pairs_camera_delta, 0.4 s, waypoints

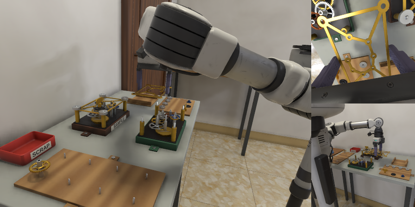R -9 -54 718, -5 95 32, -96 -14 26, 96. Base. Camera 294, 6 -94 -33

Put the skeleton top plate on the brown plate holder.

position x=-40 y=-22 z=+143 rotation rx=+0.2 ry=+0.3 rz=+0.6 grip=-8 | base forward=+0 left=+0 turn_left=+0.0
